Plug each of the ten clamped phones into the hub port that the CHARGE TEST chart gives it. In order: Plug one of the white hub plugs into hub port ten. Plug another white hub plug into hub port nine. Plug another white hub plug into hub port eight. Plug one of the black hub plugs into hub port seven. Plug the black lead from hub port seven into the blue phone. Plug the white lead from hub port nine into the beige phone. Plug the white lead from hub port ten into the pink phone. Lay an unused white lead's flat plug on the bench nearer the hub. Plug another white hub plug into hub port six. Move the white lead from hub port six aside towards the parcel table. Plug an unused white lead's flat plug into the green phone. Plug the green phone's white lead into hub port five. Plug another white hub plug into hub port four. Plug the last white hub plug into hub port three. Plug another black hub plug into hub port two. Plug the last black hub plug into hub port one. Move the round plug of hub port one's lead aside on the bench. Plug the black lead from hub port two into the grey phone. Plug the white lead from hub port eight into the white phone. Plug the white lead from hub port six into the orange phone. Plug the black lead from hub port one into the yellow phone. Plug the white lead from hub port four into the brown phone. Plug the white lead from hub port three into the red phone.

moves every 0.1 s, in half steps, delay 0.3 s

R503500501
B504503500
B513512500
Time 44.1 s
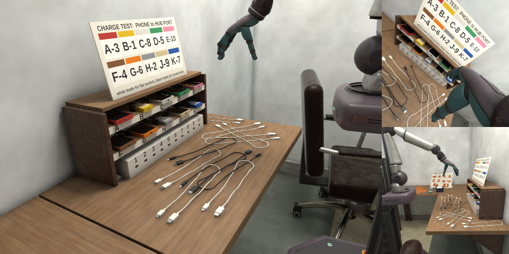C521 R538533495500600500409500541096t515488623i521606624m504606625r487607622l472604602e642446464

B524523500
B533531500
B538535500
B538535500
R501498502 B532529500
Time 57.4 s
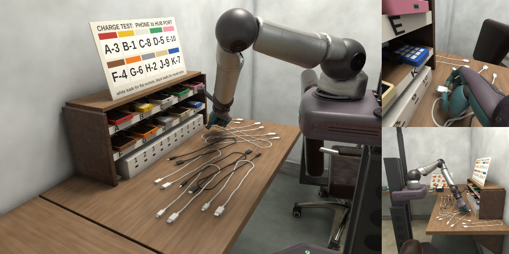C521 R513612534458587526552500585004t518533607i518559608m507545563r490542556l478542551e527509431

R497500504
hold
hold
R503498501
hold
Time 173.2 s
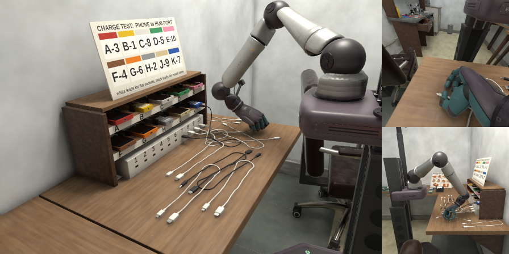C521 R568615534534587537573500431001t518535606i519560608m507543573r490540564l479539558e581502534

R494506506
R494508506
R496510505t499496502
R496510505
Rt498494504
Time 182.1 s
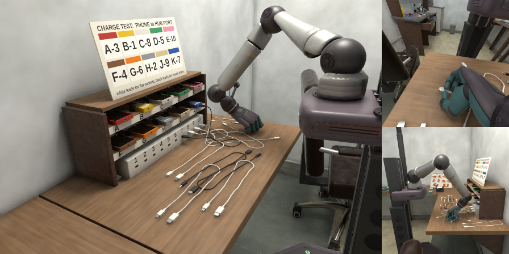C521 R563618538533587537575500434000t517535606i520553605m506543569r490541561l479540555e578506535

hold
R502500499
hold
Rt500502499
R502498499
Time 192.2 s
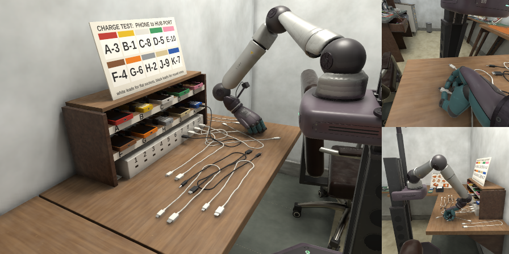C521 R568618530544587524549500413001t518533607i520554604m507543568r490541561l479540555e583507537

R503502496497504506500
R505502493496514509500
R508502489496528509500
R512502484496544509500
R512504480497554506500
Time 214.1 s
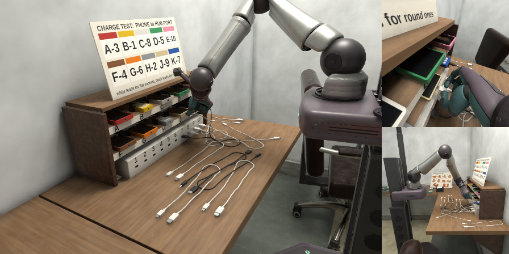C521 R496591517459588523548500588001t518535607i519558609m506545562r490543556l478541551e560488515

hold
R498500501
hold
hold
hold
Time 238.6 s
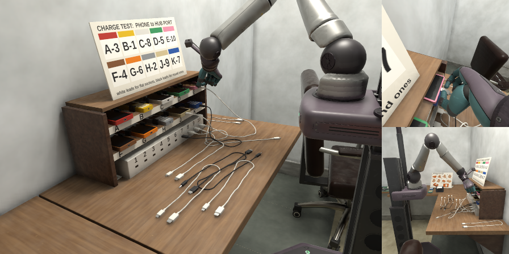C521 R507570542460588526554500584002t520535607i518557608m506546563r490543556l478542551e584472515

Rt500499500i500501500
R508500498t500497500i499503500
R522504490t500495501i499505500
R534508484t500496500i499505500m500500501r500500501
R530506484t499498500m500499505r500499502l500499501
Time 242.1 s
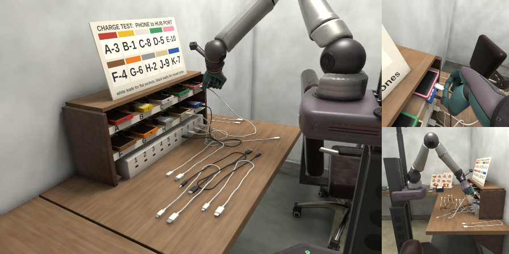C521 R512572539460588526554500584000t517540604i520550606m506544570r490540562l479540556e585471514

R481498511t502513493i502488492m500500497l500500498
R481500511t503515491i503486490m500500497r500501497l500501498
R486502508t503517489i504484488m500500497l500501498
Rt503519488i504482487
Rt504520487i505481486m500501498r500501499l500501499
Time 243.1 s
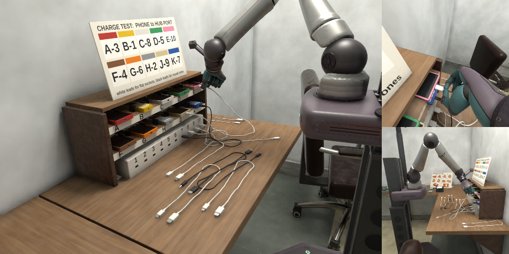C521 R511571540460588526554500584000t517540605i519550607m507545563r490542556l478542551e585471514

hold
R498502501500500500500
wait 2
Rt504520486
hold
R502500499
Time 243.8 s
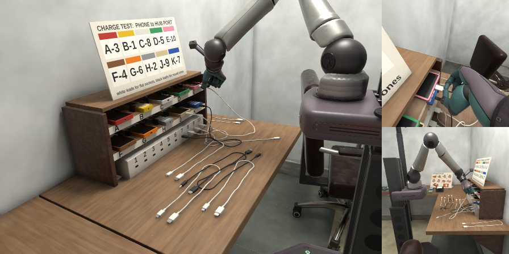C521 R511572540460588526554500584000t517540605i520550607m507545563r490543556l478542551e585471514

hold
hold
Rt504521486i505481485
R502498499
hold
hold
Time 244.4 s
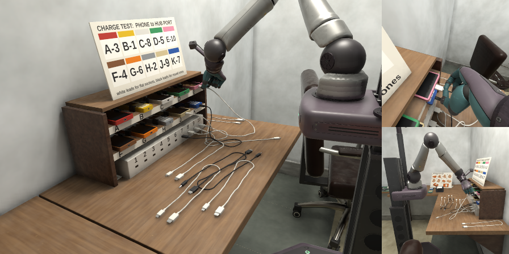C521 R511572540460588526554500584000t517540606i519550607m507545563r490543556l478542551e585471514

Rt504521485
hold
Rt503519487i504483486m500500501
Rt502510493i502492493m500499504r500499502l500500502
Rt501498499i500505499m500499509r500498506l501497505
Rt501493501i499510500m500499506r500498509l501498508
Rt501493501i498510500l501498506
Rt501493501m500500502r500499505
Rt500497501i499502501r500500502l500500501
Rt500500501m500500502l500500501
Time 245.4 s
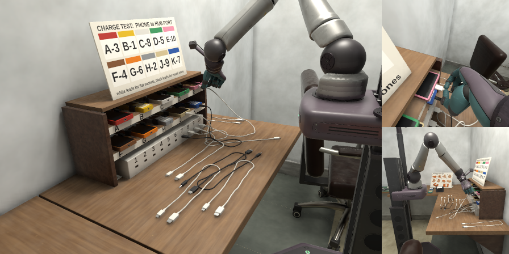C521 R511572540460588526554500584000t518537606i519557607m507544570r490541563l479539557e585471514

R504496498t500501500i500499500m500500502
R507488496m500500502
R517476493501492502500t500497500i500503500m500500502
R537462489501478502500
R554462491500458500500t500497500
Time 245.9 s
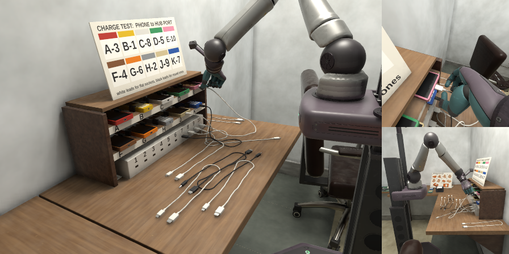C521 R512571540460588526554500584004t518533606i518561608m507543573r490540566l479539560e585470514

R564472501500436500500
R561492512500420500500e625460457
R554508523500412500500e620484478
R545520528499410498500e610508501
R540524531499408498500e599526519
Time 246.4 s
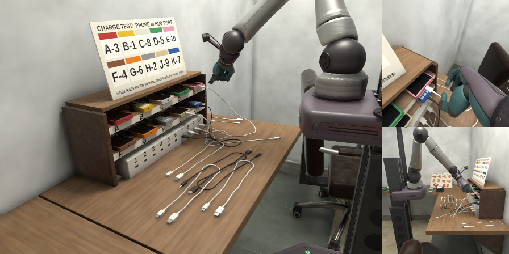C521 R522565540452588508516500599009t518530606i518564608m507543574r490541566l479539560e605460504

R535526531500408500500
R532528530500408500500
R530530529501410502500
R527530529501410502500
R525532525500410500500
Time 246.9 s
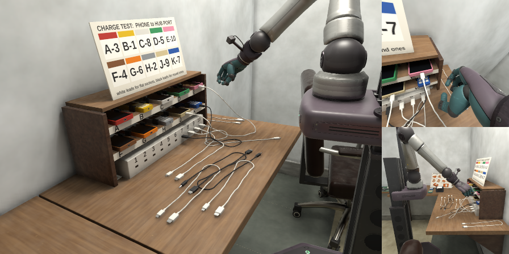C521 R530570545458588479455500589009t518530606i518564608m507543574r490541566l479539560e624464508

R522534524500410500500
R521534523500410500500
R522536520500410500500
R521536518502410499500
R518538515502410499500
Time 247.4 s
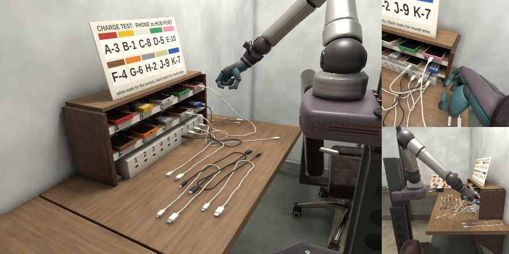C521 R535577550480588457409500541009t518530606i518564608m507543574r490541566l479539560e624476521

R515538515500410500500
R514540513500410500500
R511542512500410500500
R508546510502410499500
R504548507502410499500
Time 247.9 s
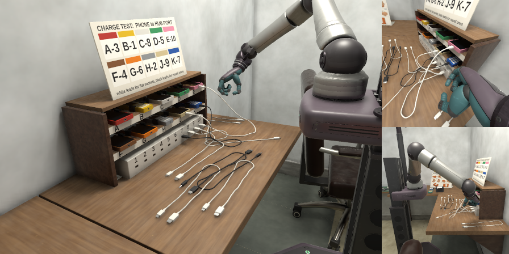C521 R541587554515589456406499466009t518530606i518564608m507543574r490541566l479539560e613495535

R503550505502410499500
R501554506500410500500
R498560505500410500500
R496566505500420500500
R493570504502440499500
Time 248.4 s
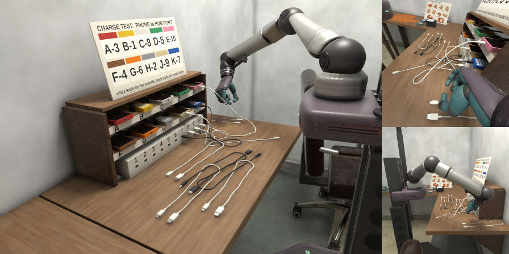C521 R543597557537589474443499418009t518530606i518564608m507543574r490541566l479539560e592512540

R495562503502464499500
R496538502
R497516499500494500500
hold
hold
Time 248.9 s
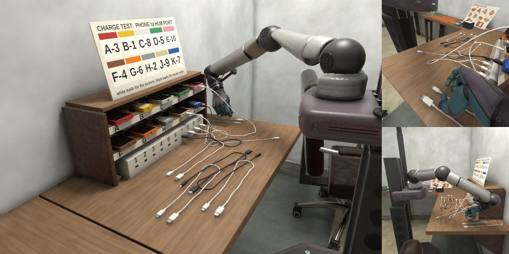C521 R542611559545589491481499402009t518530606i518564608m507543574r490541566l479539560e577525538

R501498497
hold
R504500495500498500500t500499500i500501500
R520510487503488501500
R538524474503474501500
R542530473503466501500
R532530480500464500500
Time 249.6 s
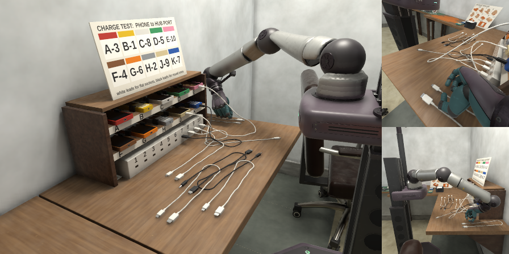C521 R543612559545589492483500401010t518529606i518565608m507543574r490541566l479539560e577525538

R517520486500474500500
R507512487
R503504485
R504502482500498500500
R503504485
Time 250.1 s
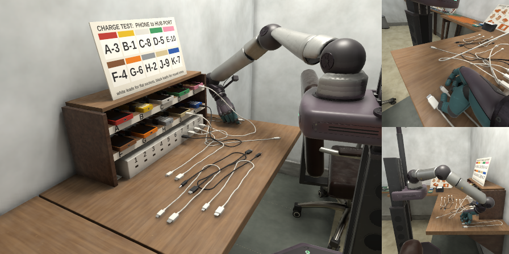C521 R549618555545589502504500400010t518529606i518565608m507543574r490541566l479539560e578522538

R501508490
hold
hold
Rt500504500i500495500
Rt500505500
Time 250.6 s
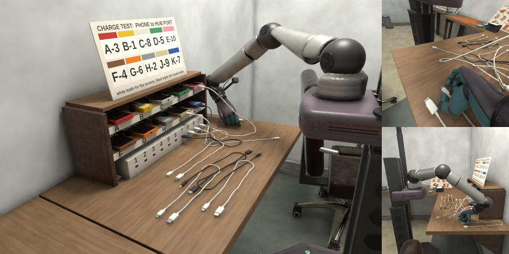C521 R549619553545589503506500400010t518529606i518565608m507543574r490541566l479539560e578522538

Ri500495500
Ri500495500
Rt499498500i500499500
Rt500501498i501497498m500500499r500500498l500500499
Rt500505497i501495497m500500497r500500497l501500497
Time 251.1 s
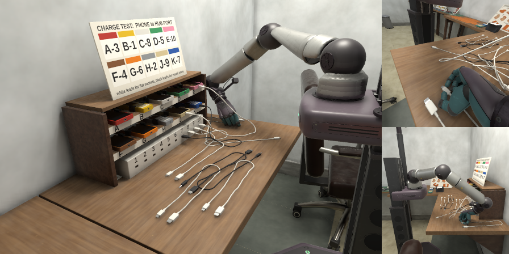C521 R549619553545589503506500400004t518533606i518560608m507543574r490541566l479539560e578522538

Rt500507497i501494497
R502500499i501494498m500500497r500500497l501501497
Rt501504499i501495499m500500497r500500497l501500497
Rt501505498i501494498m500500497
Rt501506497i501493497m500500497r500500497l500500498
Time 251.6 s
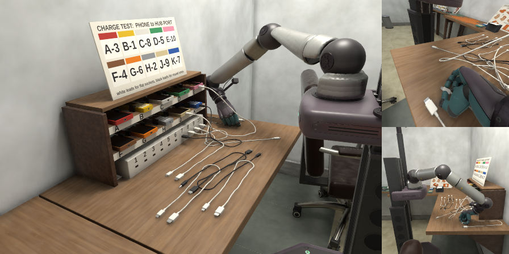C521 R549619553545589503505500400002t518534605i519558607m507543571r490540563l479539557e578522538

Rt501507497m500500497l500500498
Rm500500497r500501497l500500498
Rm500500497r500501497l500501498
R502500499
R502498499t501505498i501494498
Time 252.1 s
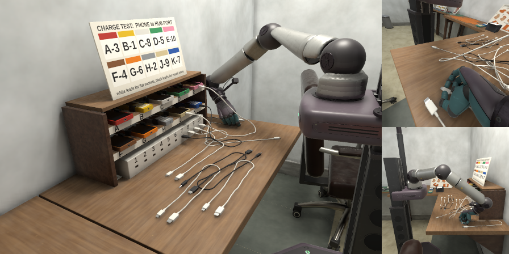C521 R549619553545589503505500400001t518534605i519558607m507544566r490540559l479539553e578522538

Rt500502499i500498499r500500501l500499500
Rt500499500i500501500m500500501l500499501
Rt500496501i500503499
Ri500503500
Rt500498500
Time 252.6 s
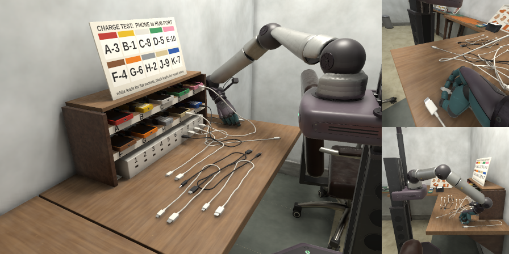C521 R549619553545589503505500400002t518534605i518558607m507544564r490541558l479540552e578522538

Rm500500501
R493500499i500501500
R487500500m500500503r500500502l500500502
R486500499m500500504r500499503l500500503
R492502498m500500503r500500502l501500502
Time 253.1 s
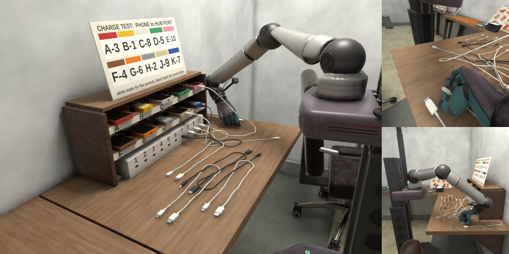C521 R549619553545589503505500400006t518531606i518561607m507544566r490541558l478539553e578522538

Rr500500502l501500501
R501502497i499501501r500500501
Rt499504501i500497501m499500505r500499505l500500504
Ri500496501
hold
Rt499499500i499500500
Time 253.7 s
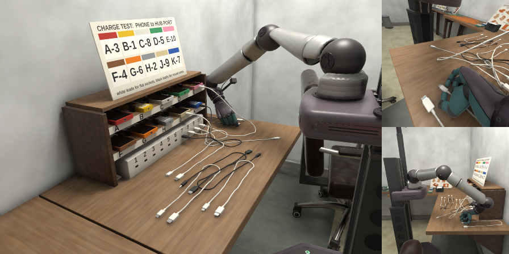C521 R547619553545589503505500400006t518531606i518562607m507543569r491541562l479539555e576523538

Rt499502498i500498498m500500499r499501499
Rt500505497i501495497m500500497r500500497l500500497
Rt500507497i501493497
Rm500500497r500500497l501500497
Rt501507497i501493497m500500497r500500497l501501498
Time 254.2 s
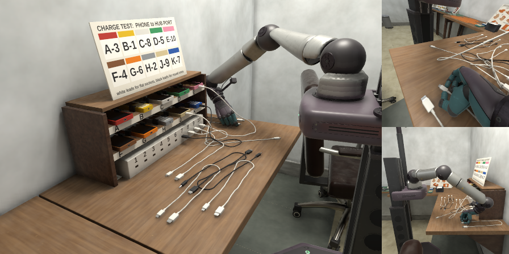C521 R547619553545589503505500400002t518534605i518559607m506543573r490540565l479539559e576523538

Rm500500497r500500497l501501498
Rm500500497r500500497l500500498
Rm500500497r500500497l500500498
hold
Rm500500497r500501498l500501498e488496495
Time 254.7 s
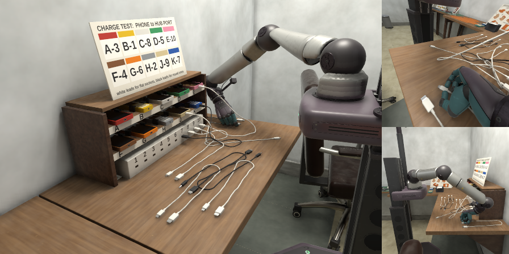C521 R547619553545589503505500400001t518535605i518559607m506543568r491540560l479540554e576523538

Re469484485
Re450476475
Rm500501498r499501499l500501499e441476471
Re439480467
Re440484465
R504502498500500500500i501493497r500501499e440490462
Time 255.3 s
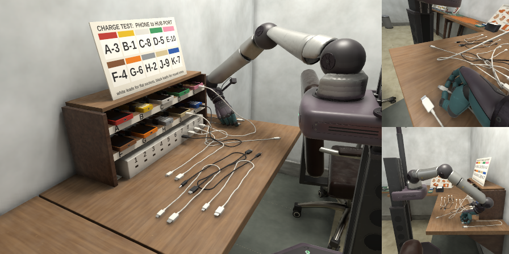C521 R547619553545589503505500400001t518535605i518558607m506543564r491541558l479541552e569519534

Re439496460
Re441500459
Re442508461
Re442512456
Re444518455
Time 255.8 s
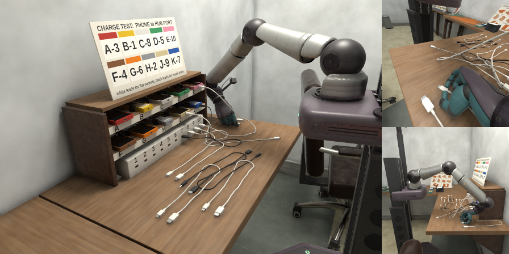C521 R547619553545589502505500400002t518535605i518558607m506544563r490542556l478542551e557516526

Re447522456
Re451526456
Re451534456
Re454540457
R504500498e458540457
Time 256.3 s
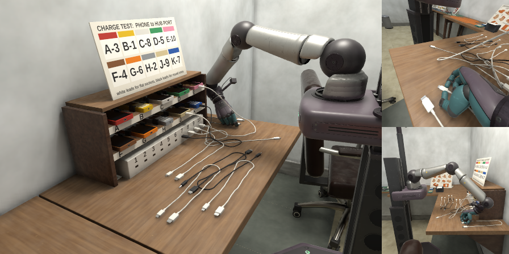C521 R547619553545589502505500400002t518535605i518558607m506544563r490542556l478542551e545519517

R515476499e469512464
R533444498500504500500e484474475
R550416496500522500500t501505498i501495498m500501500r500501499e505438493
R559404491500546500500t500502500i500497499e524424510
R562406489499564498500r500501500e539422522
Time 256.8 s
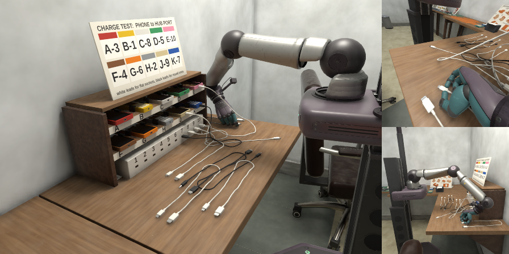C521 R548617553545589502505500400002t518535605i518558607m506544563r490542556l478542551e537523508

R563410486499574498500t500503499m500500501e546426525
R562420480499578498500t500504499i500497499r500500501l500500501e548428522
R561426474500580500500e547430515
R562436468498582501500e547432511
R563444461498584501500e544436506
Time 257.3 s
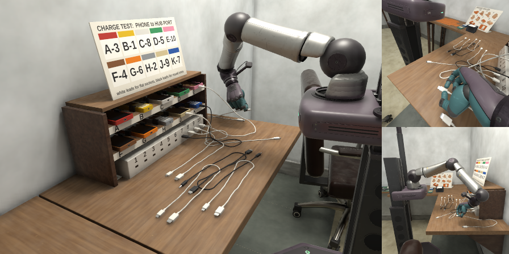C521 R561597550543589485466500406002t518534606i518558607m506545563r490543556l478542551e545506511

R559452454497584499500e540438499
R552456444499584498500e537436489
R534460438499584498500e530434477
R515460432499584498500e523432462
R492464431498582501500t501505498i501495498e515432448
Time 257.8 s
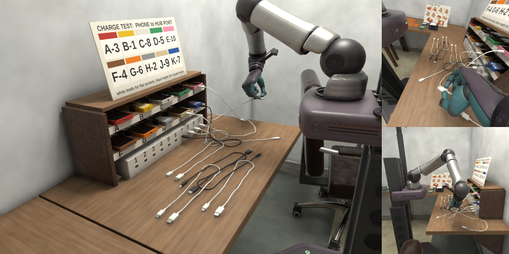C521 R573584542526589461417500444002t518535607i518558608m506545564r490543557l478542552e554491512

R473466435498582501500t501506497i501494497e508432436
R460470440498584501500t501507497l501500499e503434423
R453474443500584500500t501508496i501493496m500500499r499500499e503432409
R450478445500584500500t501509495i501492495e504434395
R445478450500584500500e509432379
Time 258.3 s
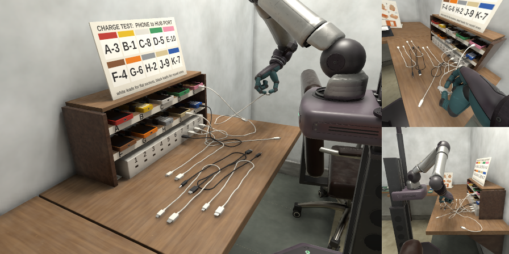C521 R572576527498588453400500505002t518535607i518558608m506545564r490543557l478542552e557476500

R445480453500582500500e519434364
R444482455500580500500e535436351
R448486460498572501500e546444354
R455488468498562501500e554454366
R459488475500554500500e559464379
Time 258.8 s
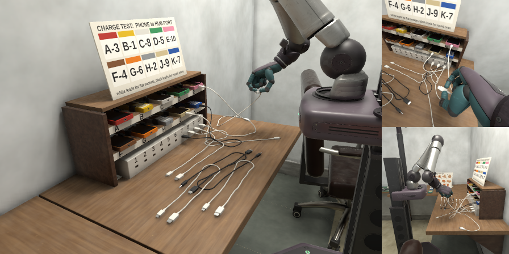C521 R559572517470588464423500564002t518535607i518558608m506545563r489543556l478542551e560461473

R460490476500550500500e561474387
R460492476500548500500e553486389
R458494477500548500500e541500387
R456494478500550500500e528516380
R445492478500558500500i501493496e515536360
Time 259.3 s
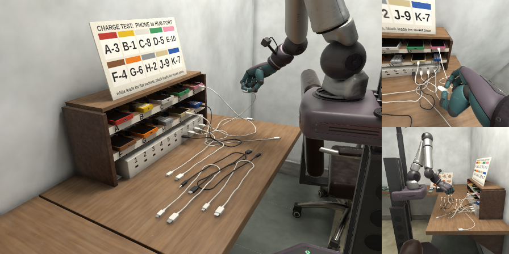C521 R548569511457588480459501591002t518535607i518558608m506545563r489543556l478542551e572453446

R430492477500568500500i501492496e506552353
R415492478503576501500
R407496485503580501500e486536437
R402500496503582501500e462518500
R398504505500580500500e433510544
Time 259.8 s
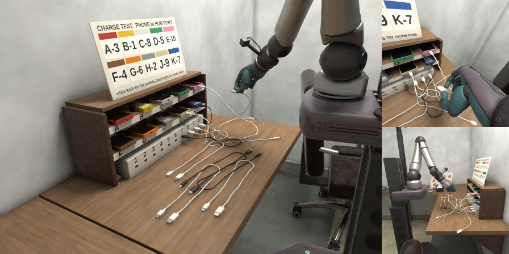C521 R533568507452588503509501600002t518535607i518558608m506545563r489543556l478542551e576461418

R395506516500574500500e411516567
R393510522500568500500e399526578
R402514529500548500500e407528580
R415514533e428524576
R440510528e455514559
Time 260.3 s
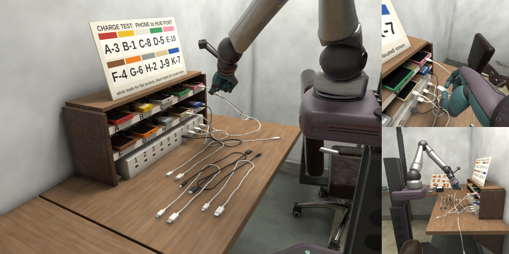C521 R513568508461587528558500581001t518535607i518558608m506545563r489543556l478542551e561465425

R465504519t501508496e477506542
R485500510t501505497i501495497e490500528
R494498506t501504498i501496498e497498520
Rm500500501
R499498503r500500501l500500501
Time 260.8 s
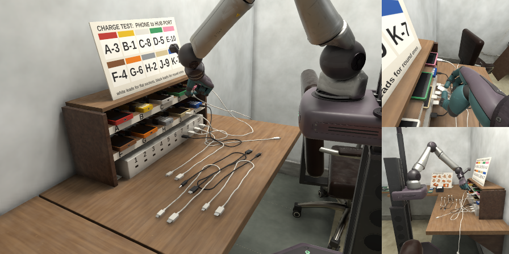C521 R498571514466588534571500571001t518535607i518558608m506545563r489543556l478542551e551468437

hold
hold
hold
hold
hold
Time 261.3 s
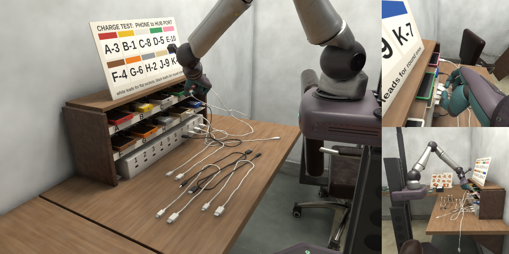C521 R497571514465587534570500571002t518535607i519558608m506545563r490542557l478542552e551468439

R504500503
hold
hold
R505498502
hold
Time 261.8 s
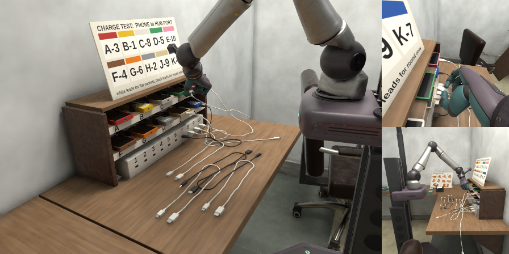C521 R497571514465587534570500571002t518535607i519558608m506545563r490542557l478542552e551468439

hold
hold
hold
hold
hold
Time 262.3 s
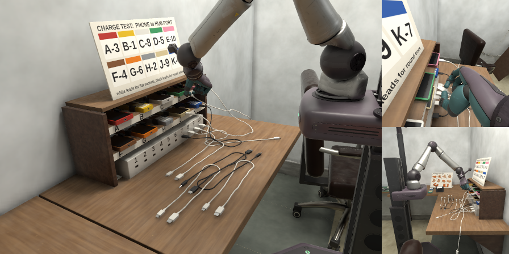C521 R497571514465587534570500571002t518535607i519558608m506545563r490542557l478542552e551468439

hold
hold
hold
hold
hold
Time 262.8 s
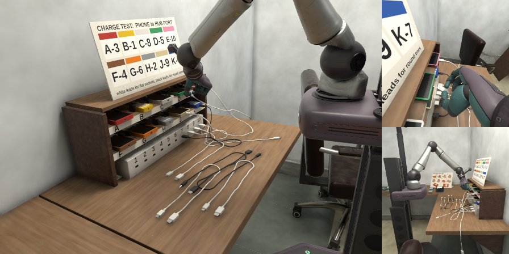C521 R497571514465587534570500571002t518535607i519558608m506545563r490542557l478542552e551468439

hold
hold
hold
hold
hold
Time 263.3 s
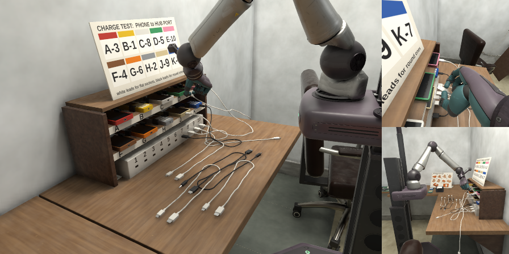C521 R497571514465587534570500571002t518535607i519558608m506545563r490542557l478542552e551468439

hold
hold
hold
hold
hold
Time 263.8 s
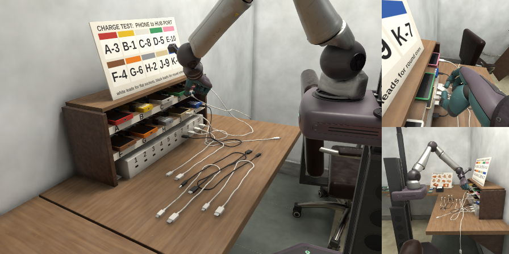C521 R497571514465587534570500571002t518535607i519558608m506545563r490542557l478542552e551468439

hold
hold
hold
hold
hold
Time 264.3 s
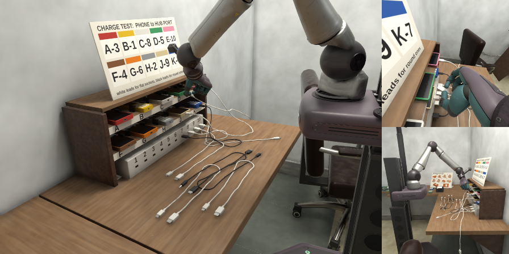C521 R497571514465587534570500571002t518535607i519558608m506545563r490542557l478542552e551468439

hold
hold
R523506479500498500500e514486504
R541512455500494500500e529476495
R550520436500480500500
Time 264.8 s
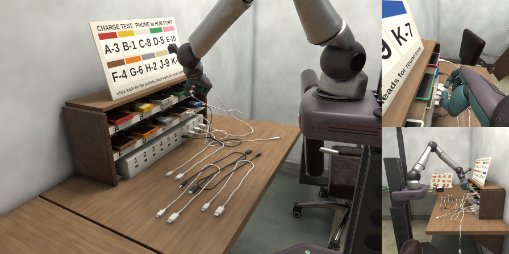C521 R497571514465587534570500571002t518535607i519558608m506545563r490542557l478542552e551468439

R541524434500466500500m500499501
R529528436499456498500t501505497i501495497
R518528440497452499500t501506497i501494497m500500499r500500499l500500499
R506530444497450499500t501507496i501493496r500501499
R497530449499448498500t500504498i500496498e512512448
